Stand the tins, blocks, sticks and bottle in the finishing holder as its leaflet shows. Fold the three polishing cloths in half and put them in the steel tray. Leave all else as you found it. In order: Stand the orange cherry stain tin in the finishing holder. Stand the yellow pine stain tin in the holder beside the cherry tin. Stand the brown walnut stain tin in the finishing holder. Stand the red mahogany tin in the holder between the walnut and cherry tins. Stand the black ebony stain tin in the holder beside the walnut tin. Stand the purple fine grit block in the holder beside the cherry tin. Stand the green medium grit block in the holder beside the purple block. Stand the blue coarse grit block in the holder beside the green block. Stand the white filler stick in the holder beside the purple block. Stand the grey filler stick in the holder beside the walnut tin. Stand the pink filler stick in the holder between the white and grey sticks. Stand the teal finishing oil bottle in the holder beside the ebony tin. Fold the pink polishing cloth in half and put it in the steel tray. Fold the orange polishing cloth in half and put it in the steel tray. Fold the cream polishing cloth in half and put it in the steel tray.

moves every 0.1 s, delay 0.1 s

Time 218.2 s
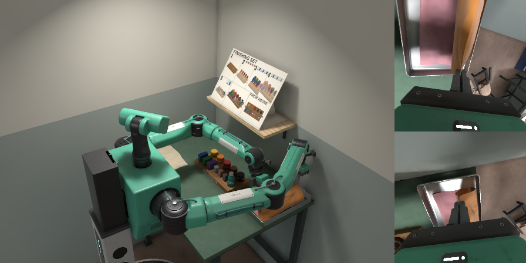C533 R620804605504600495554493416003e570751528 L572804576520593468551462423003e495750660

R492510510 L492510511
R492510511 L492511510e494505510
R492510511 L492511510e494503509
R492511510 L492511510
R492511509 L492511510
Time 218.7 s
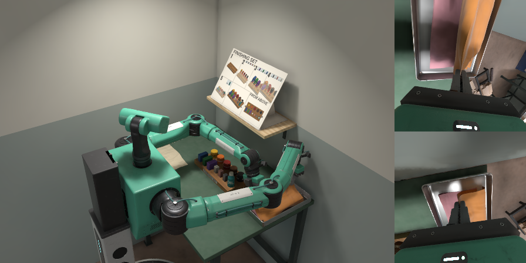C533 R617810610504600495553493416003e569753532 L569809581521592468551462423003e492752665

R492511509 L492511510
R492511509 L493511510
R492511509 L493511510
R492511510 L493511510
R493511509 L493511509
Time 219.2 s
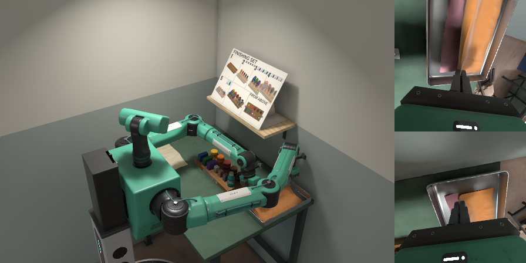C533 R613817615504600495554493416003e566757537 L565816587521592468551462423003e488756670

R493512509500500500500 L493511509
R493511508 L493510509
R494510507 L494509507
R495507505 L495507505
R496504503 L497504504
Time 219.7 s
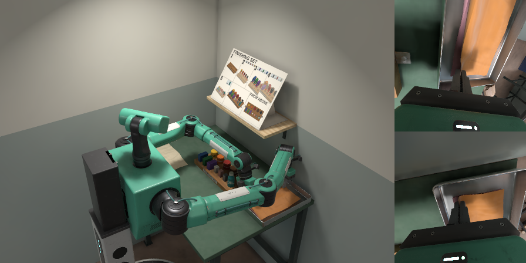C533 R610823620504600494554493416003e564761541 L562822591520592468551462423003e485759674

L498501502
R499500500
hold
hold
hold
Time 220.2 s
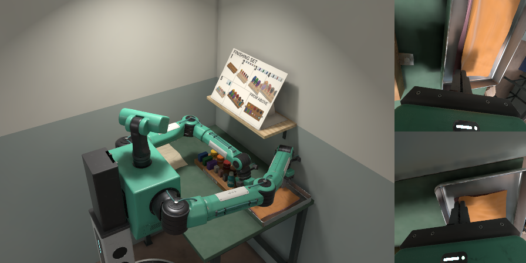C533 R610824621504600494554493416003e564761542 L561823592520592468551462423003e484760674

hold
R499499498 L500499499
hold
hold
L499499499
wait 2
R499498499500500500519 L499498499500500499519
hold
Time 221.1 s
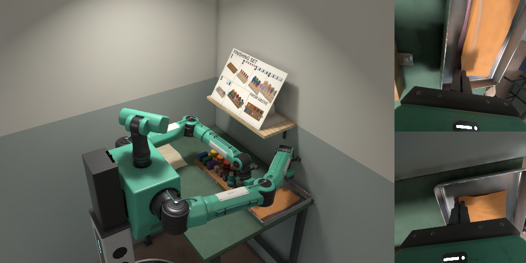C533 R610824621504600494554493416003e564761541 L562823592520592468551462423003e484760674

L499497500
R498498499
hold
hold
R499499500
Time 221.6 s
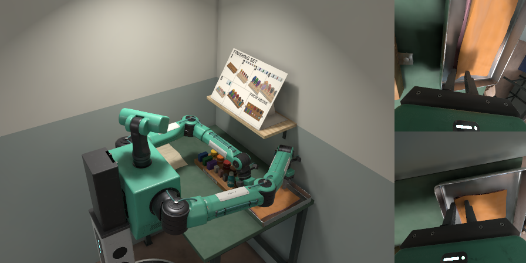C533 R610824620504600494554493416022e564761541 L562822592521592468550462423022e484759674

hold
hold
hold
R499492499 L499492500
R499484499500500500503 L499483500500500500503
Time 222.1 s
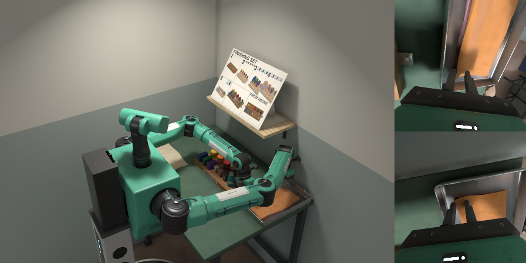C533 R610823621504600494554493416022e564760541 L562822592521592468550462423022e484759674

R498477498 L498474501e500486501
R497474496 L496471501501501500500e500482501
R495477491501503500500 L494473501503502501500
R492482485501506500505 L491480501504504502504
R490488479501508501500 L488486501507507503500
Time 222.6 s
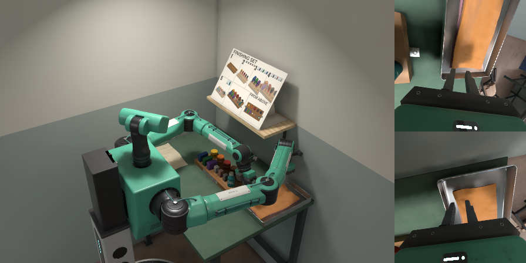C533 R608813618504600495551494414030e566756538 L560810592520593470549464421029e484752675

R487491475502509501503 L485491501509509504503
R486492473502510501500 L483493500509509504500
R487493474502510501504 L483493501509508504503
R487493475501510501500 L483493502510509504500
R486493474501510501503 L483493502510509504503
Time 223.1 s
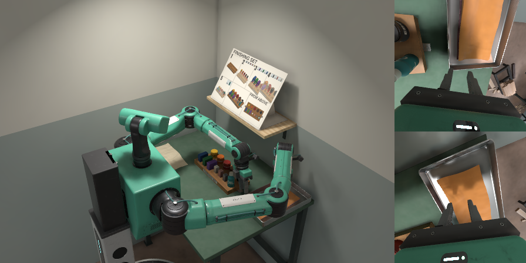C533 R602809605502600498536498407037e572754520 L552805593509598483538480410035e485745673

R485492476502509501500 L484493502510509504500
R485492477502510501500 L484493502509509504503
R485492480501511501500 L483493502508509504500
R484492482500511500500 L483493503507510503500
R482491484499512500500 L483493504504512502500e497492502
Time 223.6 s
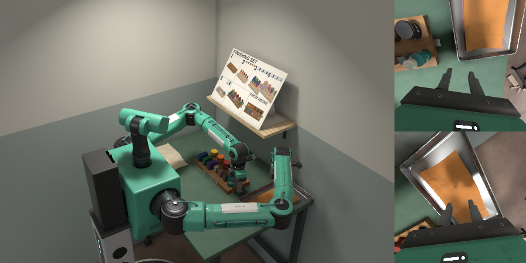C533 R594805592501600501515500401040e574753501 L543801594500600499520499402041e487737669

R482491485500512500503 L483493504501513501500e494494506
R482490487500512500500 L483493504500513500500
R482490487500512500500 L483494504500513499503
R482490487500512500500 L484494504500513500500
R481491486500512500500 L484494505500514500504
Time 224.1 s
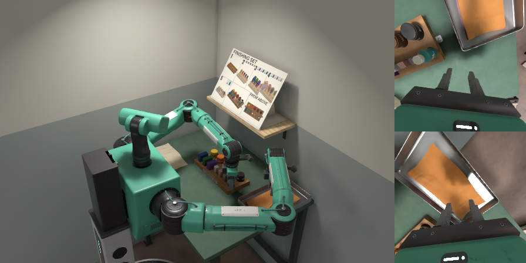C533 R586801585501600500495501400043e574752494 L536799596500600500499500400041e484735672

R482491486499512501500 L483494505500514500500
R482491487499512501503 L483494504500513500505
R482491487500512500500 L484494504500513500500
R481491486500512500500e498493487 L483494504500513500500
R483491487500511500500e498494489 L484494504501512500500e492497507
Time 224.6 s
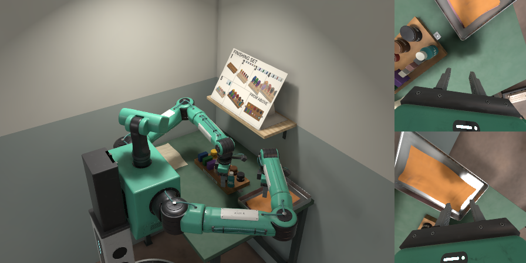C533 R576796578501600500473500404046e573750487 L528796598500600500474500404046e480734677

R485492490500510500500 L486495504501511500500e493496506
R489494492500508500500 L490496503500508500500
R492496494500505500500 L492498502500506500500
R495497498 L496498501
hold
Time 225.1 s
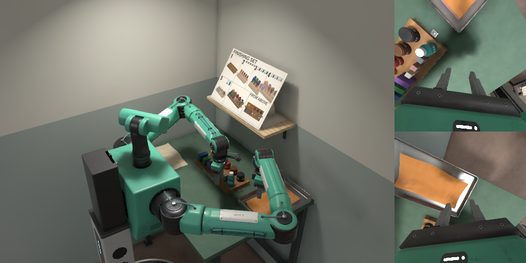C533 R571793574501600500459501409046e572748482 L522794600500600501459501409046e476733680

hold
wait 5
B500500502
B498499509
B496499518
R498499501 B495498529
